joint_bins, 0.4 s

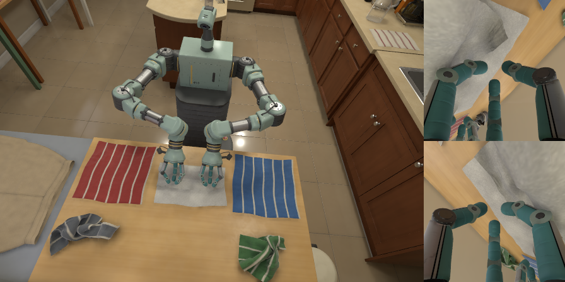R joints 95 23 -96 94 -152 88 113, 669 -79 915, 67 0 -74, -37 87 -33, 23, tips 0 -20 146, 17 10 147, -17 10 147. L joints 96 24 -97 96 -153 89 113, 663 85 916, 67 1 -74, 37 87 34, 24, tips 0 21 147, 17 -10 147, -17 -10 147. Torso joints 257. Base. Camera 1097 61 1848, -58 1 -82, -8 99 7

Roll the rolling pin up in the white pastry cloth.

128 128 127 127 129 127 129 43 128 128 128 129 128 128 128 128 128 128 128 128 127 128 127 128 44 128 128 128 128 128 128 128 128 128 128 128 128 128
